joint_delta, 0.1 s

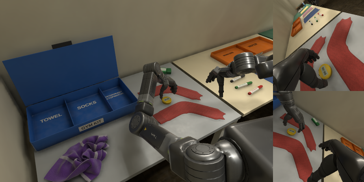R joints 101 35 -76 122 62 -98 81, 471 -86 191, 0 0 -100, 100 0 0, 96, tips 15 -12 123, 21 106 124, 4 106 125, -13 107 122, -28 104 102. L joints 70 18 -39 65 72 -85 -45, 619 93 65, 0 0 -100, -26 97 0, 73, tips 15 -3 125, 21 -91 126, 4 -91 125, -12 -92 122, -28 -94 108. Torso joints 188. Base. Camera -150 439 777, 75 -16 -64, -23 -97 -3

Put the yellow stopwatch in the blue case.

L477498497489493524479501t500500500i500501500m500500500r500500500l500500500
